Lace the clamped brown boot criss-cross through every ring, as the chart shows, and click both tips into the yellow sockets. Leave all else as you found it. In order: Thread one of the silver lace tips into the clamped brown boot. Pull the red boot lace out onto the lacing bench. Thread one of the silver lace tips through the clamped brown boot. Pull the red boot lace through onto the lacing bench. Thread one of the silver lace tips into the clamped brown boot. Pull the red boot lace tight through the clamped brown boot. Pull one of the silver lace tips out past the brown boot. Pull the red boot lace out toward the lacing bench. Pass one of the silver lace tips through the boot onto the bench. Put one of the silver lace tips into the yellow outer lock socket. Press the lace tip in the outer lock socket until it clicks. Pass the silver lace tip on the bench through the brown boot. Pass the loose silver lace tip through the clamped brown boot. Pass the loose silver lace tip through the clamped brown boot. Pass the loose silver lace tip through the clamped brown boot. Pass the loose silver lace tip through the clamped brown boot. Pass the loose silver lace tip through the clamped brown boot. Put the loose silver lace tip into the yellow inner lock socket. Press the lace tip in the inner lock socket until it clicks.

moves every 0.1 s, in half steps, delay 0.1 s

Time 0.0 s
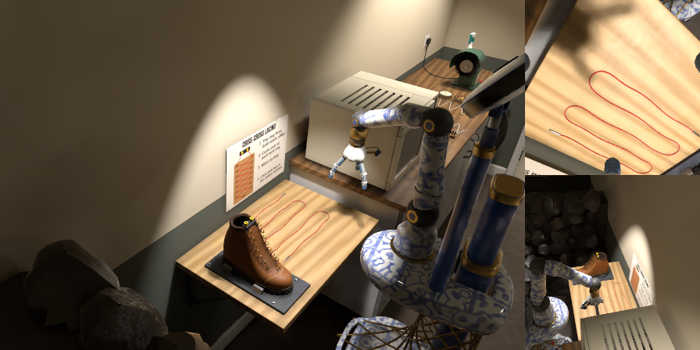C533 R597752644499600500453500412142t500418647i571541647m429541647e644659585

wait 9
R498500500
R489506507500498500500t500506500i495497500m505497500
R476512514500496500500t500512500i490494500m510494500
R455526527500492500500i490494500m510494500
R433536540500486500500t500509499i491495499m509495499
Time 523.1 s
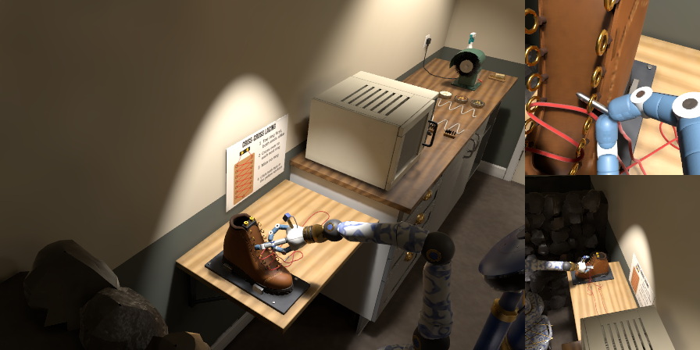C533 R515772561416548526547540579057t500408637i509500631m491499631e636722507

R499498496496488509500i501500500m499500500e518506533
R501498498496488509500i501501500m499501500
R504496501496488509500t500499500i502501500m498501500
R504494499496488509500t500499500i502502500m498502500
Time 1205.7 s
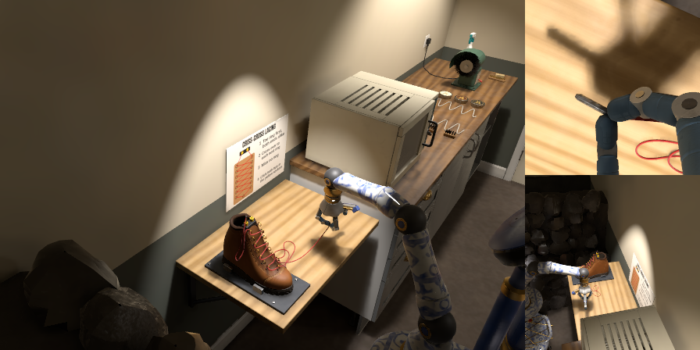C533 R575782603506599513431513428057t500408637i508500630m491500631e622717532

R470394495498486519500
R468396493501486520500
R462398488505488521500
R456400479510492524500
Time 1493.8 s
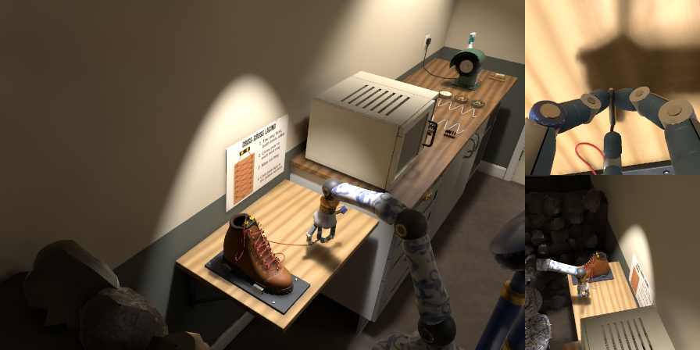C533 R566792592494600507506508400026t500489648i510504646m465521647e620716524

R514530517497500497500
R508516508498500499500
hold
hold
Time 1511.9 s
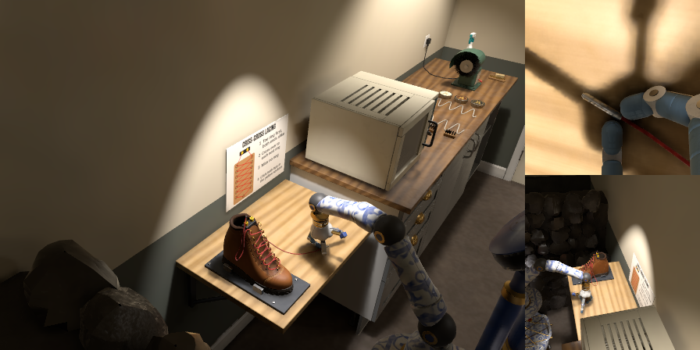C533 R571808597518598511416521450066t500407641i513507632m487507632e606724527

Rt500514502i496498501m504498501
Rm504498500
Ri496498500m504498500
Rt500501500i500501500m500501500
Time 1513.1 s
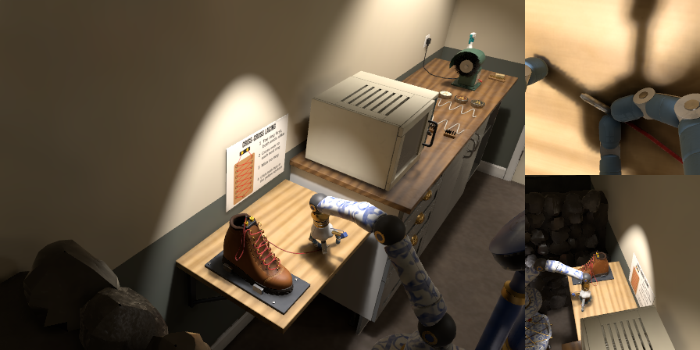C533 R572809597518598511416521450040t500434648i509502632m492501632e606724527

Rt500500501i488498492
Rt500485496i492499496m508499496
Rt500486496
Rt500486495
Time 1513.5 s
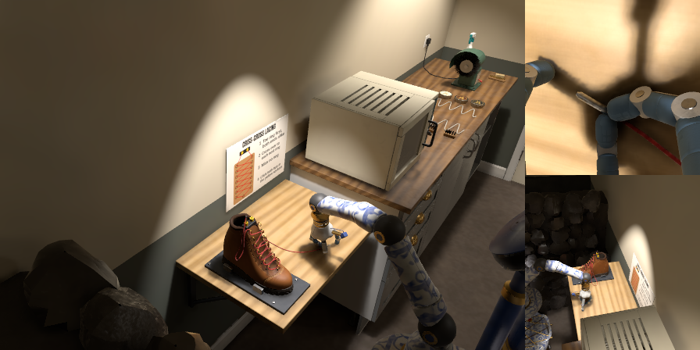C533 R572808597518598512416522450039t500435649i509500631m492499631e606724527

Rt500486494i492499495
Rt500486494m508500495
Rt500486493i494499496m506500496
Rt500487493
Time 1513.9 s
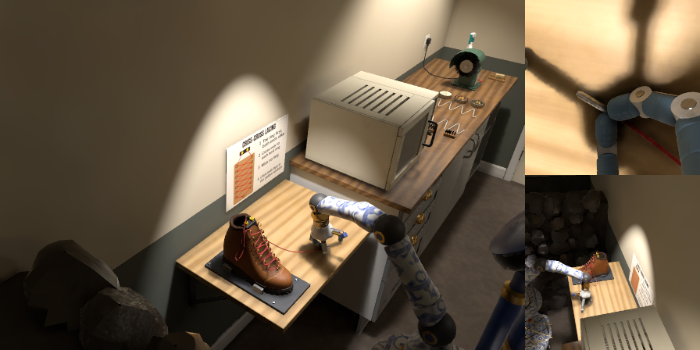C533 R571809597518598511416521450052t500416642i509500632m492499632e606724527

Rt500489494
hold
hold
R500494500
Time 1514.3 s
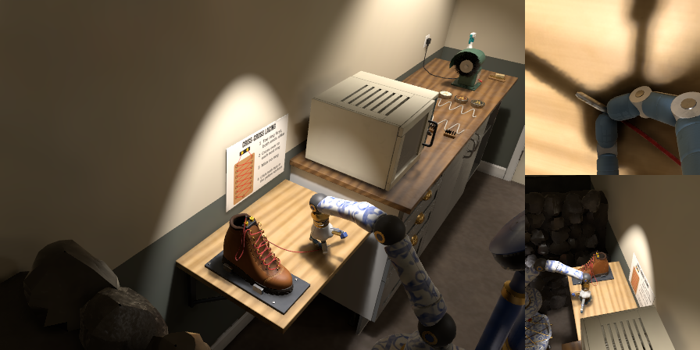C533 R571809597518598511416521450061t500402634i509499631m492499631e606724527

R500488500
R500482500
R500476500
R502466500
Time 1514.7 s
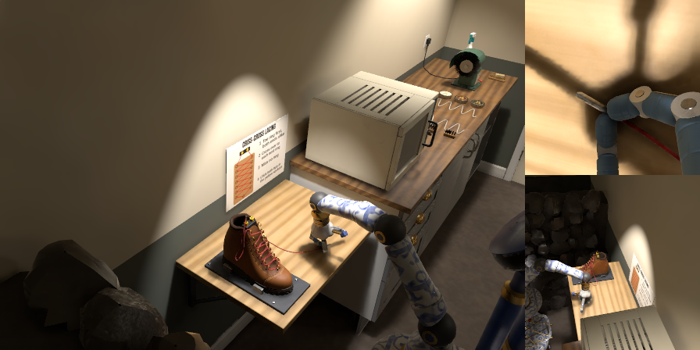C533 R571806597518598511416521450062t500401634i509499631m492499631e607724527

R502458500
R500462500
R500474500
R500486500
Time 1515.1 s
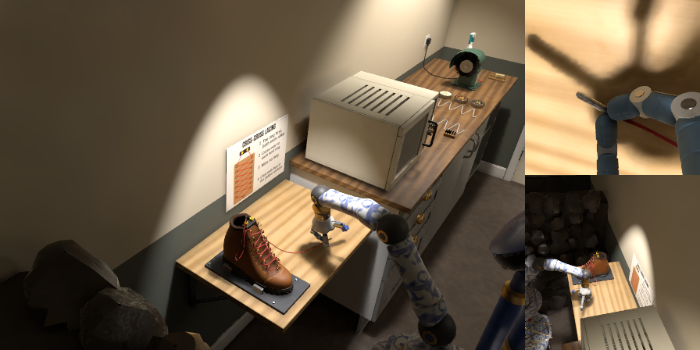C533 R572799597518598511416521450062t500401634i509499631m492499631e608722526

hold
hold
hold
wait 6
R499488502500498502500
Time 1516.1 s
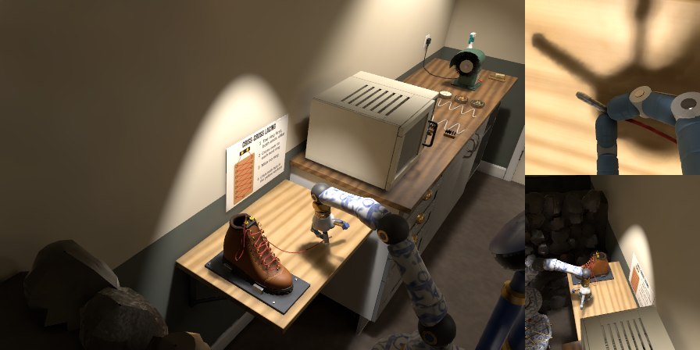C533 R572797597518598511416521450062t500401634i509499631m492499631e608722526

R499470506502494508500
R501444512503490514500
R500420518506486519500
R499404523508482525500
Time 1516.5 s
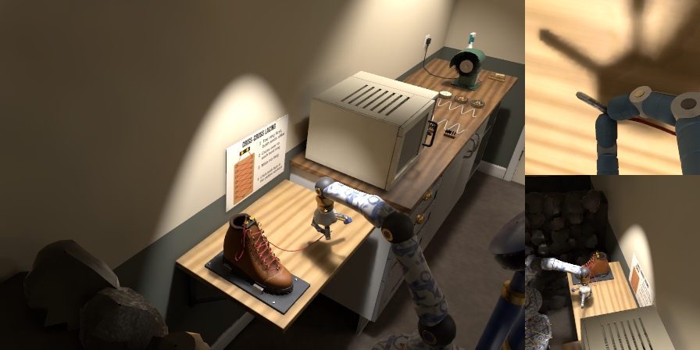C533 R571789599511598514418516446062t500401634i509499631m492499631e611720525

R499396523510478526500
R502392524510478526500
R500392525512480526500
R500392527515480527500
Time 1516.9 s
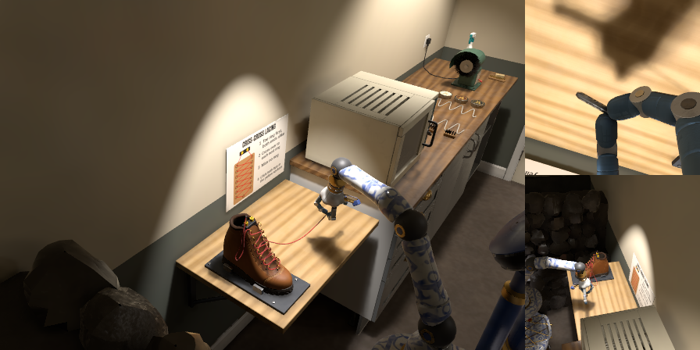C533 R570768603490597521425506435062t500401634i509499631m492499631e619715523

R500392525515480527500
R500392525516480525500
R495394524516480525500
R487396515517482527500
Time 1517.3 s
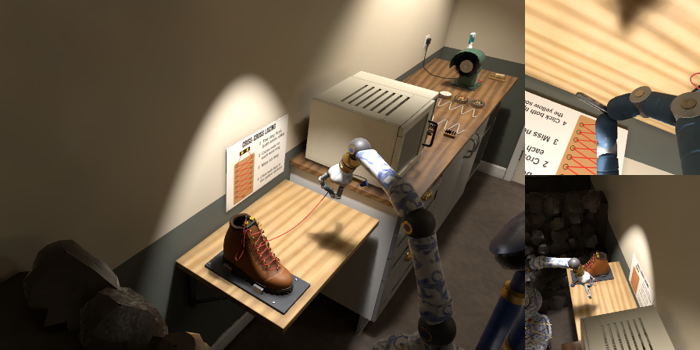C533 R570745609469591528434501425062t500401634i509499631m492499631e625713523

R479396507517484531500
R464396494520486532500
R449400485520486534500
R438406473518488535500
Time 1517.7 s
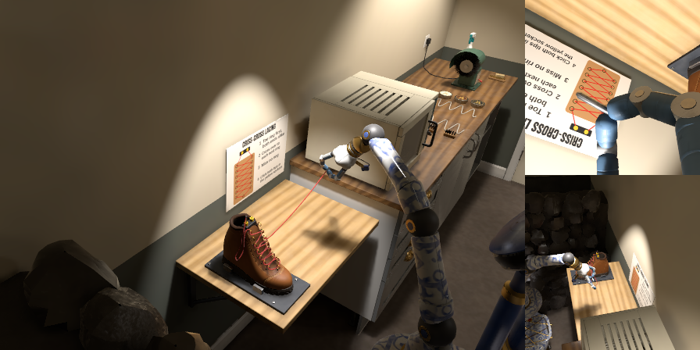C533 R563723609447578534443498418062t500401634i509499631m492499631e628713525

R433410466516490535500
R430410463517492537500
R430412463517492537500
R432412463518492535500
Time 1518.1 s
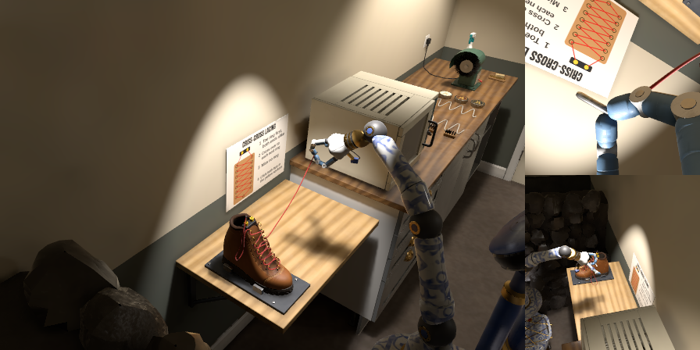C533 R549703602428558538450495413062t500401634i509499631m492499631e629711521

R428418457518494533500
R424426448517498531500
R423436436517502527500
R421448426515506521500
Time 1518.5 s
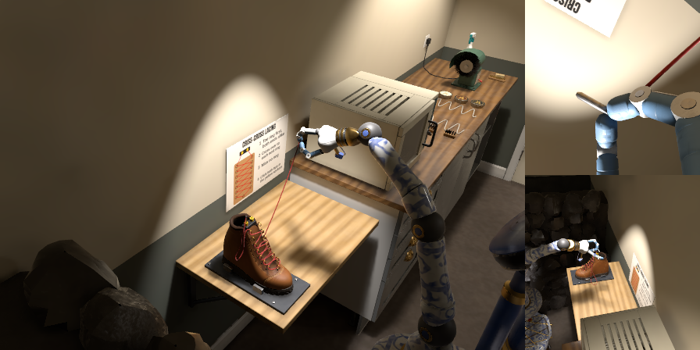C533 R534686593416536541454495411062t500401634i509499631m492499631e629709515

R421458418515510519500
R420464414514510517500
R422466411514510515500
R422468413514510515500
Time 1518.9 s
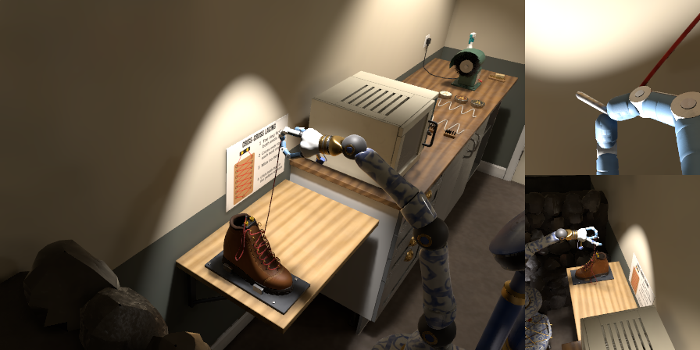C533 R518677576416520550449498414062t500401634i509499631m492499631e627707505

R420470412514510515500
R421480409513508513500
R423492407511508514500
R427508406509506512500
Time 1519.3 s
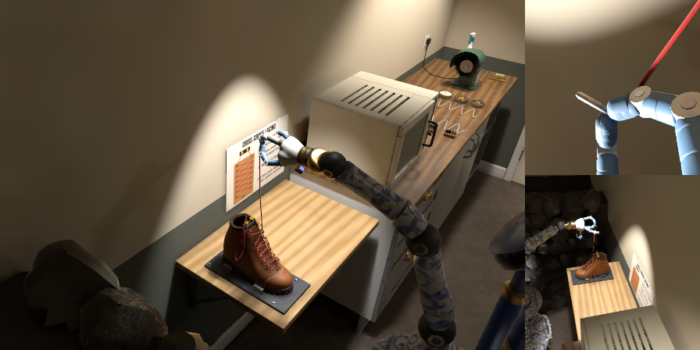C533 R501672557418508556444500417062t500401634i509499631m492499631e620708498

R427522406509502510500
R429536408506500507500
R434542409503500505500
R436542408504500507500
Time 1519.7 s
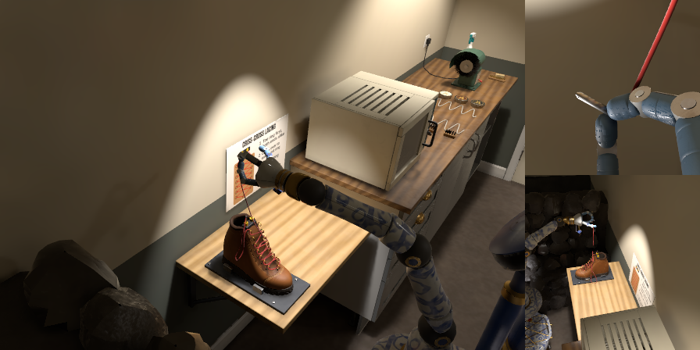C533 R487677538418500558442500418062t500401634i509499631m492499631e612710490

R434544409504500507500
R434548411503500505500
R437552414503500505500e447540449
R442560419503500505500
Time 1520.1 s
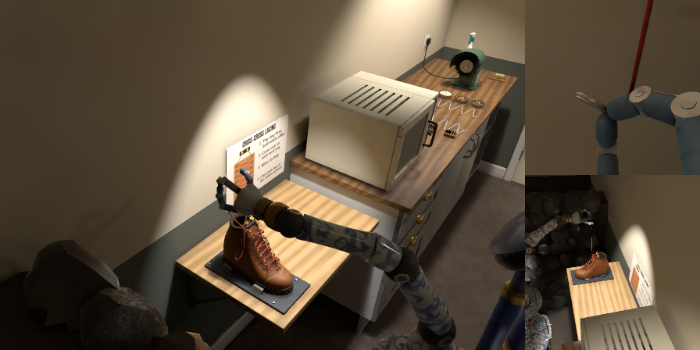C533 R473687519419496558442500418062t500401634i509499631m492499631e602716481

R445568424503500503500
R453578437
R456584444
R459588448
